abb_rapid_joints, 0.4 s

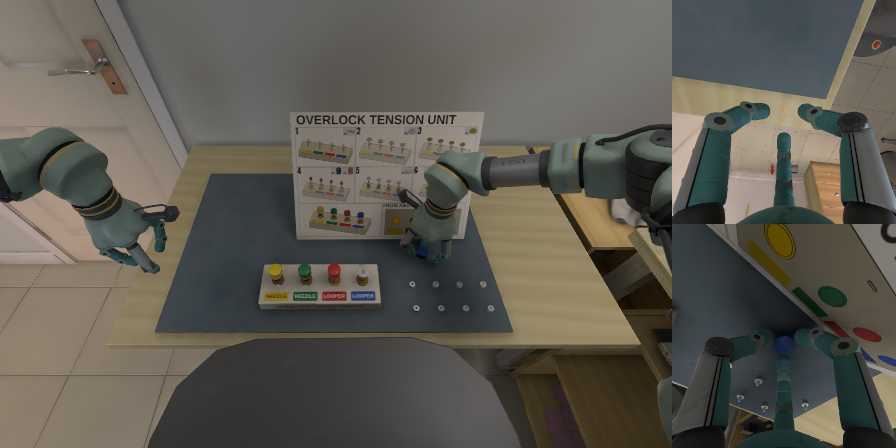R joints 86 33 -120 89 -112 68 -61, 514 -212 29, 0 0 -100, 18 -98 0, 30, tips 0 -23 146, 20 12 147, -20 12 146. L joints 100 64 -118 112 -117 83 -118, 430 360 138, 0 0 -100, -78 -62 0, 38, tips 0 27 146, 23 -13 147, -24 -14 147. Torso joints 388. Base. Head -1 52. Camera 102 0 656, 62 -1 -79, -1 -100 0
T_ROB_R: MoveAbsJ [86.3,33.1,-120.0,88.8,-111.6,67.9,-61.3], vmax, fine, tool0;
T_ROB_R: g_MoveTo 30.1;
T_ROB_R: Set_thumb [0.0,-22.9,146.4];
T_ROB_R: Set_index [19.9,11.6,146.5];
T_ROB_R: Set_middle [-20.1,11.7,146.4];
T_ROB_L: MoveAbsJ [100.0,63.5,-118.3,111.5,-116.9,83.2,-117.9], vmax, fine, tool0;
T_ROB_L: g_MoveTo 37.8;
T_ROB_L: Set_thumb [0.0,26.6,146.4];
T_ROB_L: Set_index [23.5,-13.3,146.6];
T_ROB_L: Set_middle [-23.5,-13.6,146.9];
Set_torso [388.2];
Set_base [0.0,0.0,0.0];
Set_head [-0.6,51.6];

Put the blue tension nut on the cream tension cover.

T_ROB_R: MoveAbsJ [86.0,33.1,-120.1,88.9,-112.1,67.5,-61.1], vmax, fine, tool0;
T_ROB_R: g_MoveTo 9.8;
T_ROB_R: Set_thumb [0.0,-19.6,146.5];
T_ROB_R: Set_index [17.1,9.7,146.7];
T_ROB_R: Set_middle [-17.3,10.7,146.6];
T_ROB_L: g_MoveTo 38.0;
T_ROB_L: Set_thumb [0.0,26.8,145.8];
T_ROB_L: Set_index [23.4,-13.6,146.6];
T_ROB_L: Set_middle [-23.4,-13.6,147.0];
